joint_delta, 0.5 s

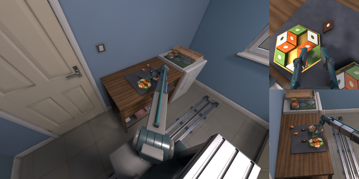R joints 52 86 128 129 41 -86 88, 609 -473 906, 52 40 -75, 61 -80 0, 35. Torso joints 641. Base. Camera 20 126 1629, 55 -37 -75, -56 -83 0

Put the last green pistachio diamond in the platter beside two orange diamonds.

R499498501501497495498499 B500500500
